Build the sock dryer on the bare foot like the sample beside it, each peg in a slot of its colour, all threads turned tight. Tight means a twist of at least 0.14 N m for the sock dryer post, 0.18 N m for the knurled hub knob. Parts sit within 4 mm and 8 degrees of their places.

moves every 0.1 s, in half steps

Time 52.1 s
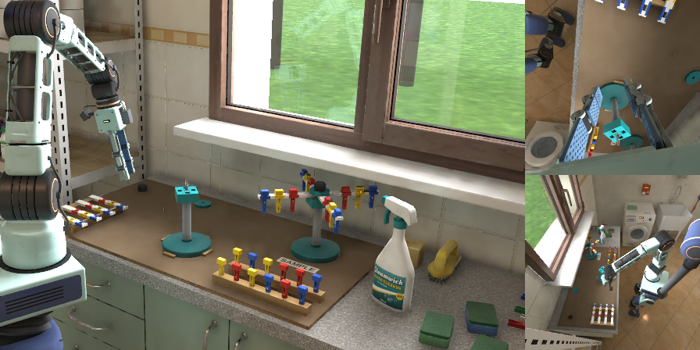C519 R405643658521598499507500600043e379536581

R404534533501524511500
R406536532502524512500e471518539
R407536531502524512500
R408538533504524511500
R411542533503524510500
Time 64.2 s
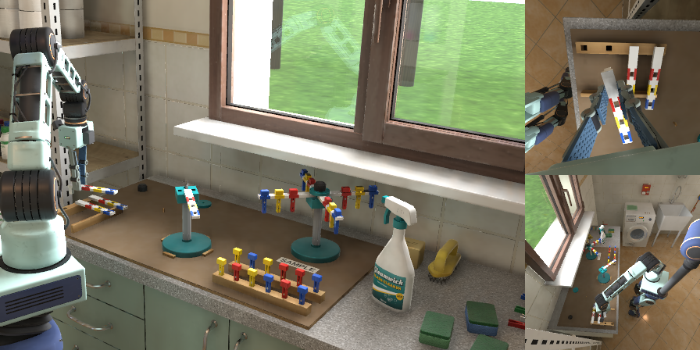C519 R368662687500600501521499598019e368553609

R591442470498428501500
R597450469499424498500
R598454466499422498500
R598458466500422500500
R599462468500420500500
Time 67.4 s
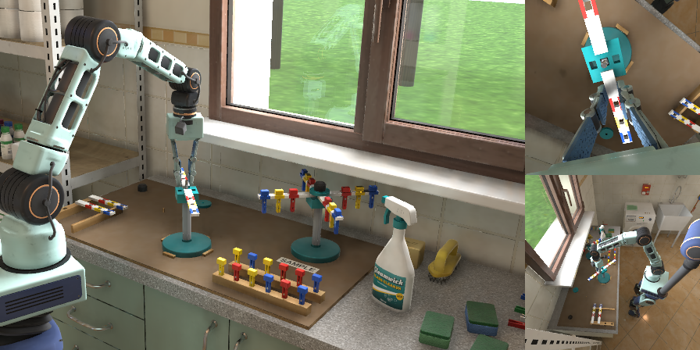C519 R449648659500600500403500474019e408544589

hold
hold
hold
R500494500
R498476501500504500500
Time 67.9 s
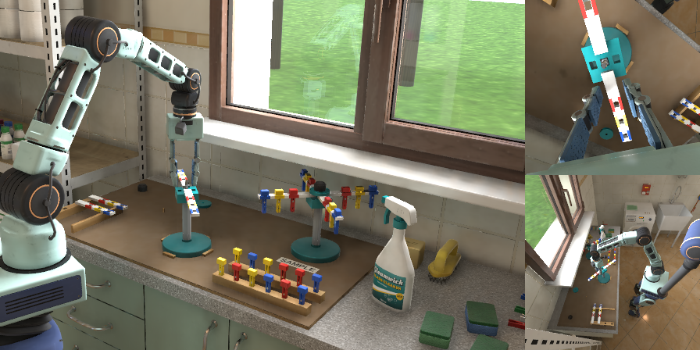C519 R449647659500600500403500474040e407544589

R490460506500510500500
R462462519500526500500
R435476531500542500503
R416490542500554500500
R409502546500560500500
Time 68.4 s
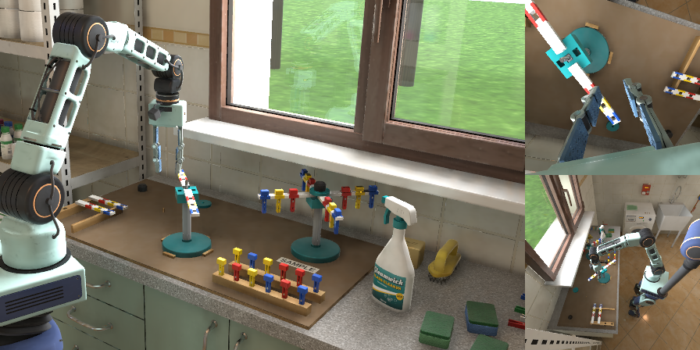C519 R433640667500600500400500509043e401542590

R405508548500568500500
R407514547498572501500
R407518547500574500500
R407522547500576500500
R407524547501578502500
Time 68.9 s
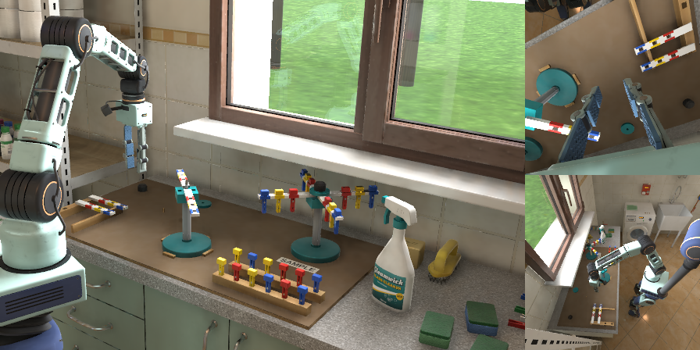C519 R408645680500600499429501571043e391545598

R411526545501578502500
R409530546500580500500
R411532545500578500500
R412536544500576500500
R416540542500574500500e444536540
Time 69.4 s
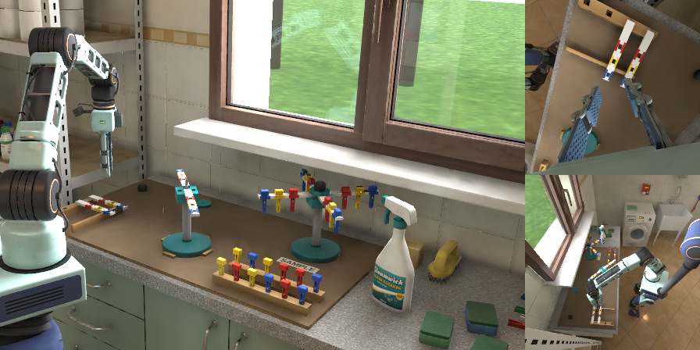C519 R383654692500600499495501600043e379552609

R416548542503570501500
R418556541503566501500
R433564535500562500500
R446572530500554500500
R470564516503534501500
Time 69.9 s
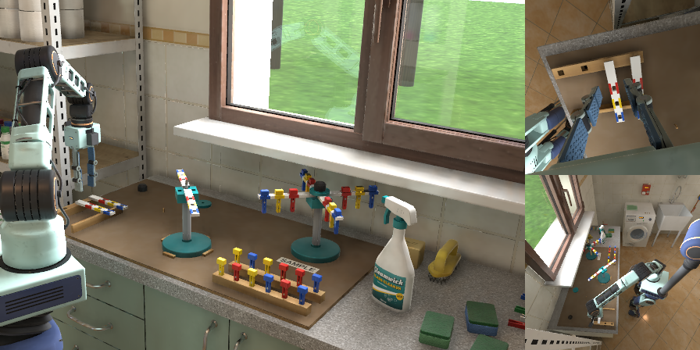C519 R364671702500600499549501587043e365566621

R490546503503516501500
R502524499
hold
hold
hold
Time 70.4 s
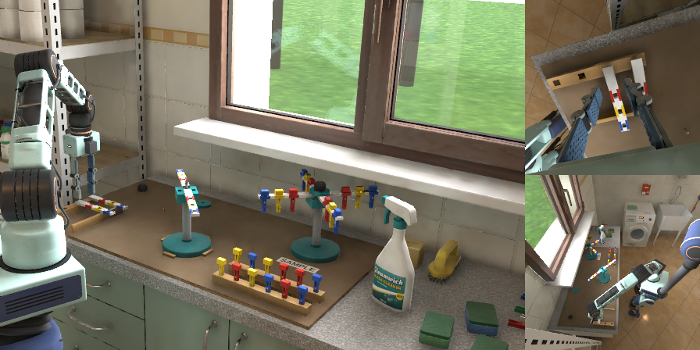C519 R364676702500600500553500585043e364568622

hold
R500502500
R499520498
R499538498
R500542500
R502534499
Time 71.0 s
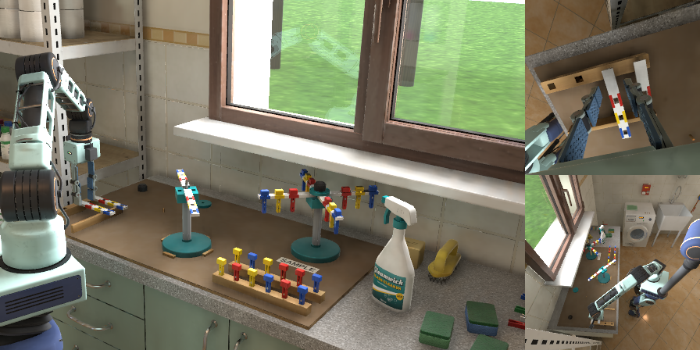C519 R364682702500600500553500585043e364571624

R502520499
hold
hold
R500498500500500500460
R500500500500500500460
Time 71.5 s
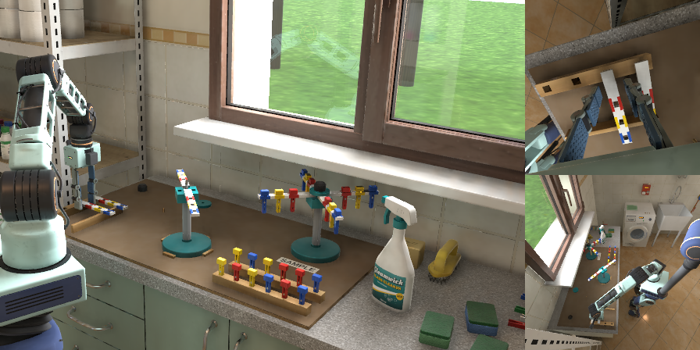C519 R364685702500600500553500585040e364572625

R500500500500500500460
hold
hold
hold
R500494500
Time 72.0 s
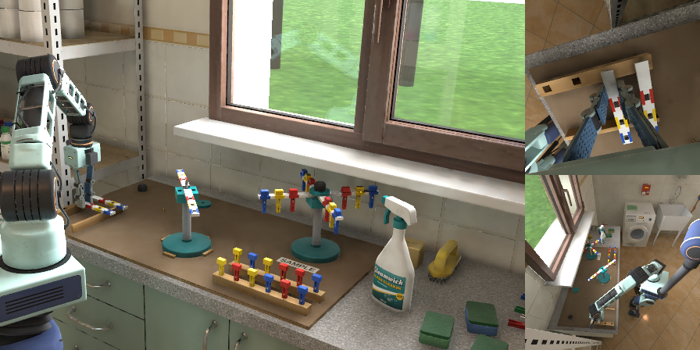C519 R364685702500600500553500585019e364572625

R500472500
R503448498
R517432490500496500500
R535428481500490500500
R557428471500486500500
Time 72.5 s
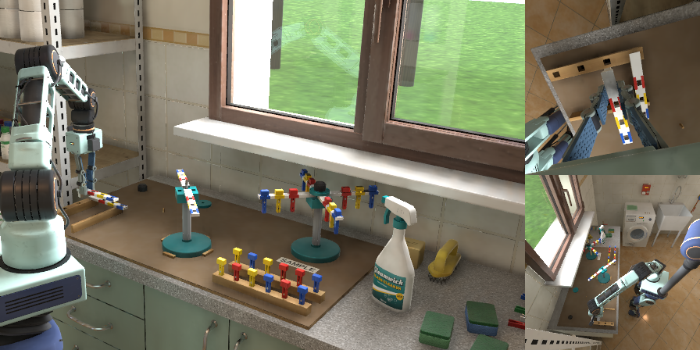C519 R368671700500600501550499587019e366564619

R571432463497484499500
R581434460497482499500
R580440458498482501500
R584442458500480500500
R586442457499478498500
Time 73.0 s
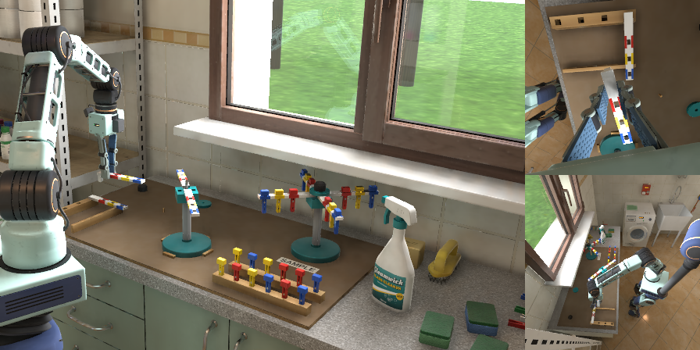C519 R389653689500600501534500594019e377551607

R585446455499478498500
R585450455499478498500
R586450457498478501500
R588452456498478501500
R591454454499478498500
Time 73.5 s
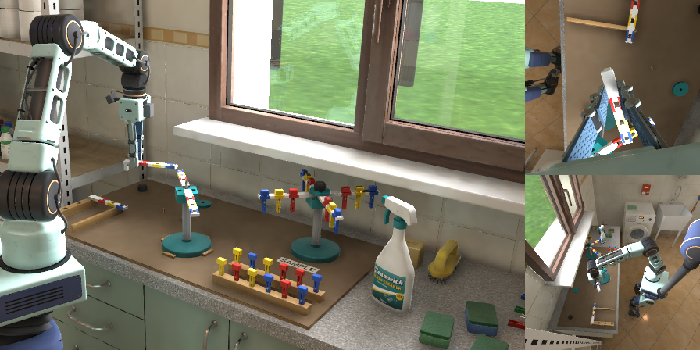C519 R413639677499600500513500599019e386544597

R591456454499478498500
R591460454500478500500
R591464454500480500500
R593468453499480498500
R596474451499480498500
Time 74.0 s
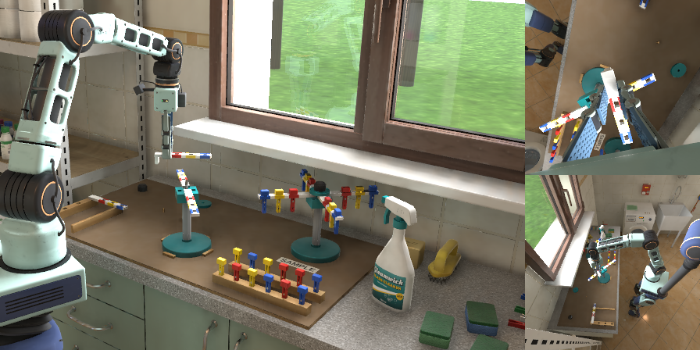C519 R438628664500600500493500600019e394541589

R596486451500480500500
R595500452500482500500
R582528459499484498500
R567554468499486498500
R536560482499490498500
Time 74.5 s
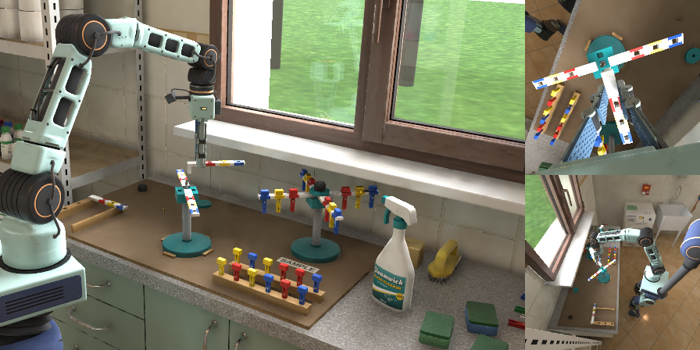C519 R462633652499600500477500597019e403543589

R512550493501494497500
R500528500
hold
R500500500
hold
R500502500
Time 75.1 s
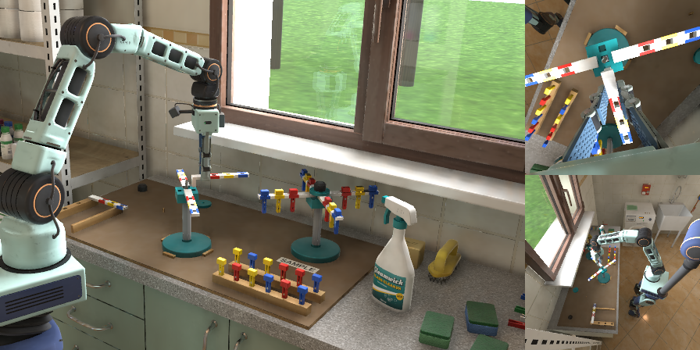C519 R463640651500600500474500597019e404544590

R500510500
R499518498
R499524498
R500526500
R501528502
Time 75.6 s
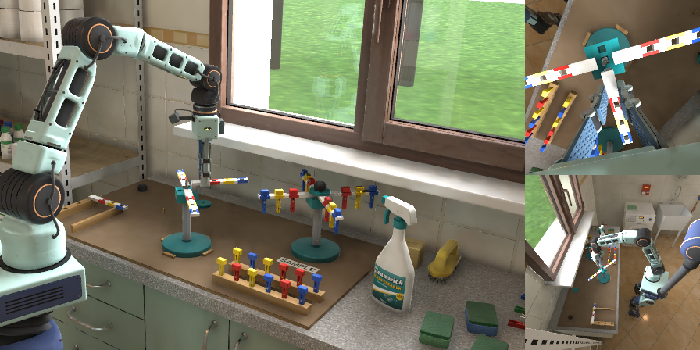C519 R463645650500600500474500597019e405544591

R500526500
R500516500
hold
hold
R500502500500500500521
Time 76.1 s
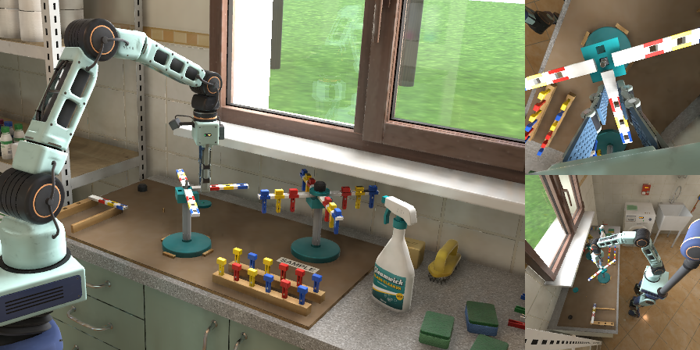C519 R463648650500600500474500597019e406545592

hold
hold
hold
hold
hold
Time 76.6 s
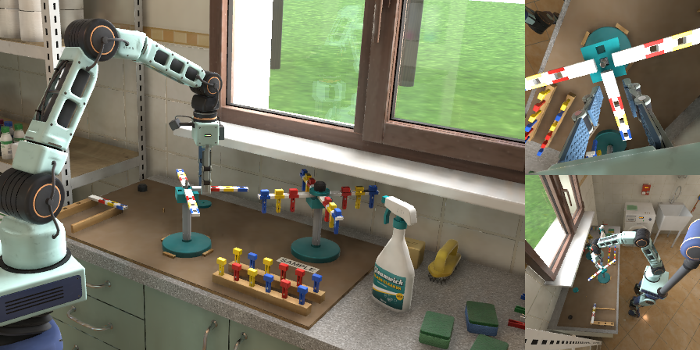C519 R463648650500600500474500597040e406545592

R500484500500502500500
R498456501
R482436512500506500503
R456430529500512500500
R432446547500516500500
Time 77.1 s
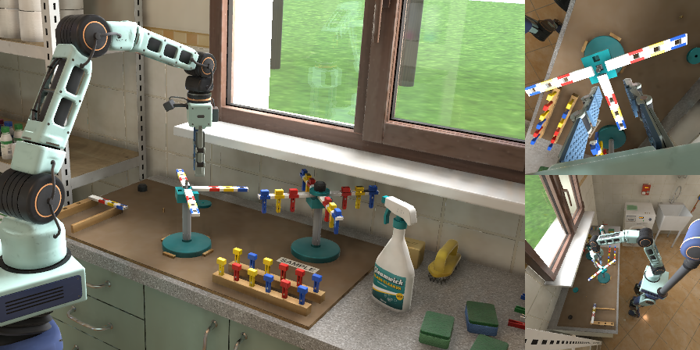C519 R457634655500600501481500598043e402543590

R417470557498518501500
R410496561498520501500
R409510562500522500500e464506527
R408520560500522500500
R410526561501522502500
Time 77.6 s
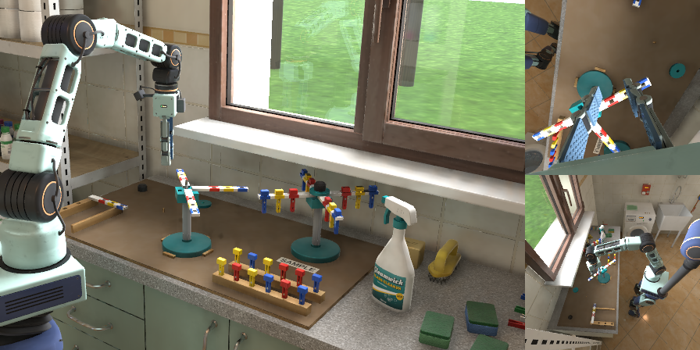C519 R432635672501600500501500600043e393544595

R411530563501522502500
R410532561500522500500
R412536560500524500500
R414540559501524502500
R414544559501524502500
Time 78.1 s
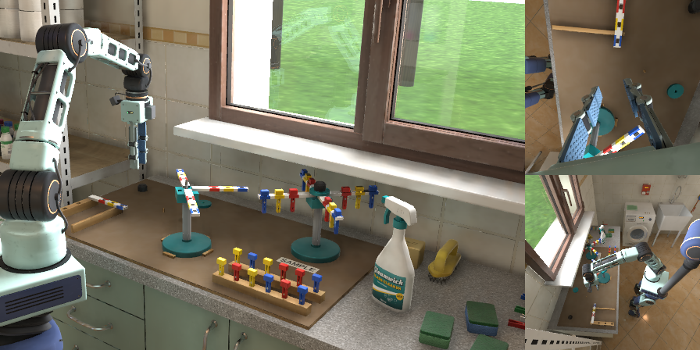C519 R408645688500600499523501597043e385550606

R416544558502522499500
R416546558502522499500
R419548556501522502500
R421552555501520502500
R421554555503518501500
